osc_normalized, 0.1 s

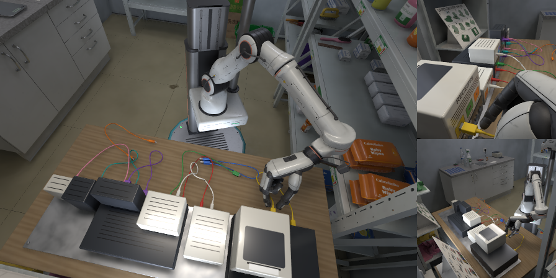R 713 38 114, 55 -25 -80, -41 -91 0, 5, tips 22 47 177, 23 84 178, 9 61 105, -14 57 94, -31 55 85. Base. Camera 866 -269 810, -54 18 -82, 23 97 5

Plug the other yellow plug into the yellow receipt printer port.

[0.000, 0.000, 0.000, 0.000, 0.000, 0.000, 1.00, 0.000, 0.000, 0.000, 0.004, -0.011, 0.000, 0.000, 0.000, 0.000, 0.000, 0.000, 0.000, 0.000, 0.000, 0.000, 0.000, 0.000, 0.000]
